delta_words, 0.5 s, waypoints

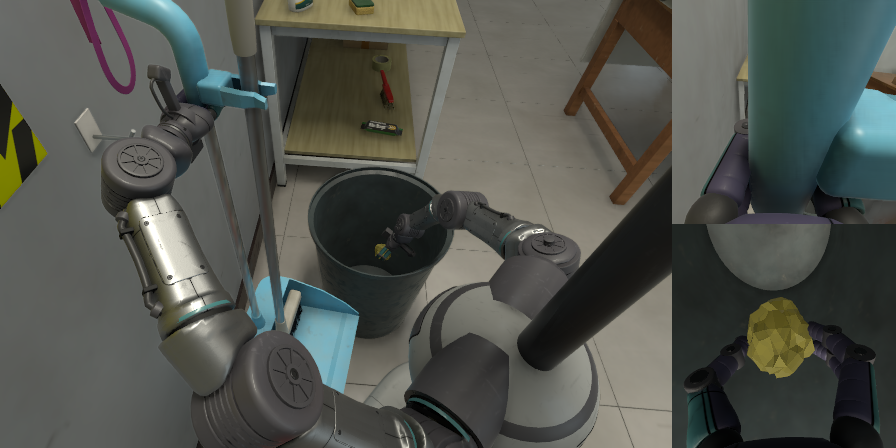R 175 960 707, -29 94 18, -53 0 -85, 39, tips 0 -29 96, 8 19 97, -8 23 96. L -140 259 434, 22 0 98, 98 -4 -22, 0, tips 0 -9 89, 8 9 91, -8 8 91. Camera 1333, 2 76 65, 100 -3 0

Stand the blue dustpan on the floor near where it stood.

R down 3 tipaway 0 open 4t500497500i500502500m500502500 L up 1 tipaway 0 open 1t500485489i500513491m500515489
